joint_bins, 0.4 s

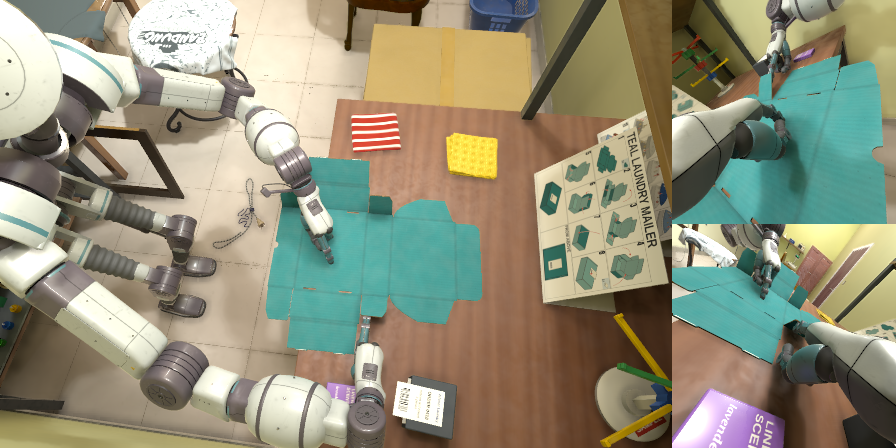R joints 85 28 -21 49 83 -94 -85, 876 -320 752, 2 21 -98, 7 98 21, 0, tips 44 96 117, 38 173 124, 8 50 80. L joints 70 33 -46 111 47 -67 8, 707 9 763, 7 -9 -99, -68 72 -11, 0, tips 44 -96 117, 40 -137 149, 8 -50 80. Torso joints 351. Base. Camera 849 -447 1881, -8 41 -91, 99 12 -3

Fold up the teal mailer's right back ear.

129 128 128 126 128 128 127 0 128 128 128 125 125 133 128 128 128 128 128 128 128 128 128 128 0 128 128 128 127 129 128 128 128 128 128 128 128 128
